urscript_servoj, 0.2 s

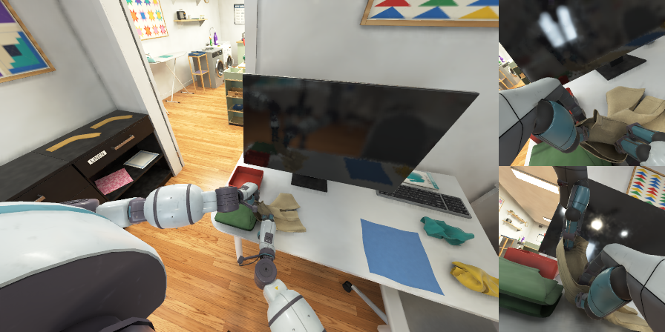R joints 8 14 -56 97 -76 -41 102, 513 148 307, 68 31 -67, 70 0 71, 0, tips 23 53 150, 32 71 154, 6 67 152. L joints 22 57 -48 124 8 -60 75, 538 218 397, 16 -15 -97, -98 -12 -15, 0, tips 24 -53 151, 30 -74 155, 6 -70 153. Torso joints 570. Base. Head 25 43. Camera 100 35 1080, 66 31 -68, 43 -90 0
servoj([0.1395, 0.2442, -0.9711, 1.6863, -1.3305, -0.7192, 1.7834]) # right
rq_move(255) # right
set_thumb([0.023, 0.053, 0.150]) # right
set_index([0.032, 0.071, 0.154]) # right
set_middle([0.006, 0.067, 0.152]) # right
servoj([0.3924, 0.9892, -0.8377, 2.1615, 0.1476, -1.0479, 1.3113]) # left
rq_move(255) # left
set_thumb([0.024, -0.053, 0.151]) # left
set_index([0.030, -0.074, 0.155]) # left
set_middle([0.006, -0.070, 0.153]) # left
set_torso([0.570])
set_base([0.000, 0.000, 0.0000])
set_head([0.4417, 0.7469])

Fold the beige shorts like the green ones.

set_thumb([0.025, 0.078, 0.139]) # right
set_index([0.029, 0.050, 0.145]) # right
set_middle([0.007, 0.061, 0.149]) # right
servoj([0.3949, 0.9932, -0.8387, 2.1621, 0.1541, -1.0407, 1.3046]) # left
set_thumb([0.026, -0.078, 0.138]) # left
set_index([0.029, -0.051, 0.145]) # left
set_middle([0.007, -0.062, 0.149]) # left
